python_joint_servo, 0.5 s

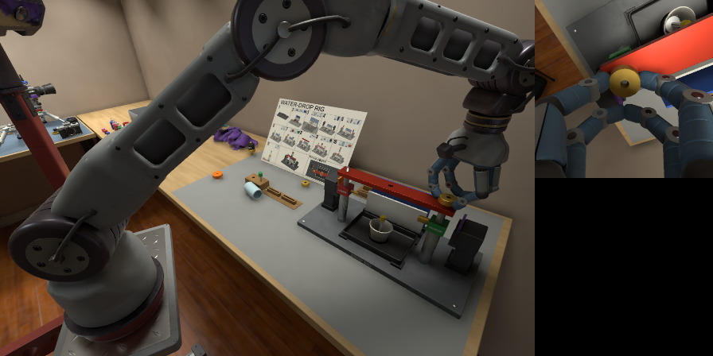R joints 13 47 60 0 73 -102, 996 -157 970, 1 0 -100, 2 100 0, 25, tips 18 -19 145, 18 21 146, -18 5 139, -18 -5 139. Torso joints 353. Base. Camera 489 -401 1291, 30 80 -52, 92 -38 -6
arm.servo_j([0.224, 0.824, 1.038, 0.006, 1.270, -1.773])
arm.gripper.move(0.025)
arm.move_thumb(0.018, -0.019, 0.145)
arm.move_index(0.018, 0.021, 0.146)
arm.move_middle(-0.018, 0.005, 0.139)
arm.move_ring(-0.018, -0.005, 0.139)
torso.move(0.353)
base.move(0.000, 0.000, 0.000)

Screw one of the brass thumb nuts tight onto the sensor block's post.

arm.servo_j([0.239, 0.815, 1.054, 0.001, 1.262, -1.119])
arm.gripper.move(0.010)
arm.move_thumb(0.018, 0.012, 0.128)
arm.move_index(0.018, -0.025, 0.118)
arm.move_middle(-0.018, -0.021, 0.123)
arm.move_ring(-0.018, 0.021, 0.123)
